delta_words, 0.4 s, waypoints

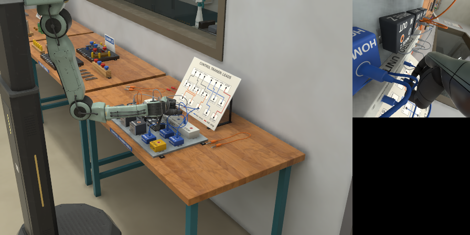R 26 979 2076, 82 37 45, -49 2 87, 0, tips 23 42 129, 25 66 131, 8 54 76, -13 51 67. Base. Camera 1078, 0 44 90, 100 -1 0

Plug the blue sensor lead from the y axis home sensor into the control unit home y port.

R down 14 cw 1 tipright 1t500508496i502491494m500500501r500500500 B500500500
